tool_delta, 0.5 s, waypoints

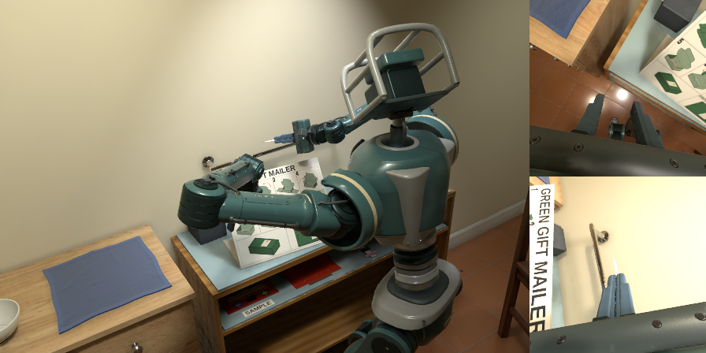R 3 641 1517, -89 23 40, -11 -95 31, 0. L -130 726 1128, -26 94 23, 67 0 74, 40. Base. Camera 1765, -3 46 89, 100 7 0

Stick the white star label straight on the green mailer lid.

R501500500500500500499 L500499500500500500500 B484466478
